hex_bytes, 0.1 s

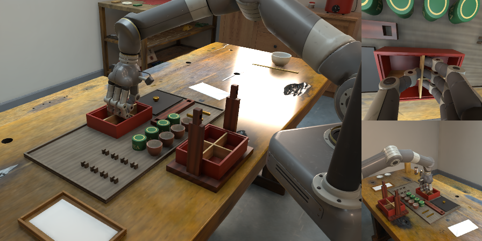R -178 509 1014, -11 99 -7, -54 -12 -83, 0, tips 0 -11 175, 30 10 178, 0 10 177, -30 10 178. Base. Camera 567, 2 47 88, 100 -4 0

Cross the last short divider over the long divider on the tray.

7F67FB815800800800FFA8007B284080082F81D80082C81F80083481C800800800
